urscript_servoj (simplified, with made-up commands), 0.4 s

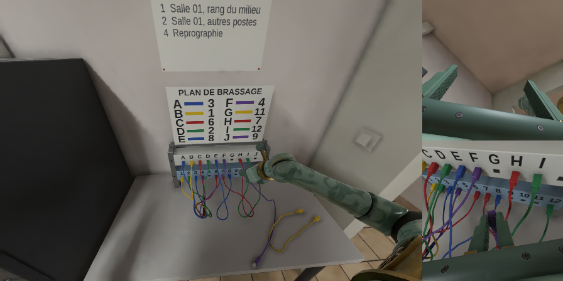R joints 2 61 -6 126 58 -71 53, 467 -354 1026, 71 8 -70, 11 -99 -1, 13. L joints -19 14 25 133 -143 -79 -82, 219 348 1302, 0 -14 99, -90 -44 -6, 110. Torso joints 408. Base. Head -25 32. Camera 124 -38 1467, 77 -36 -53, -42 -91 0
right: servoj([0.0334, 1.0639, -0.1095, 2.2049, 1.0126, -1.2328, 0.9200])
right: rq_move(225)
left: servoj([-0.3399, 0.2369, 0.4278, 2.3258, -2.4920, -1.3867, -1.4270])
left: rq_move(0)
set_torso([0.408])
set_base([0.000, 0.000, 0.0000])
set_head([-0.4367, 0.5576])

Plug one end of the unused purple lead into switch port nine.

right: servoj([0.1704, 0.7002, -0.2800, 1.9254, 0.5792, -1.3406, 1.1359])
right: rq_move(255)
left: servoj([-0.3399, 0.2372, 0.4271, 2.3247, -2.4923, -1.3880, -1.4266])
set_base([0.000, 0.000, 0.0004])
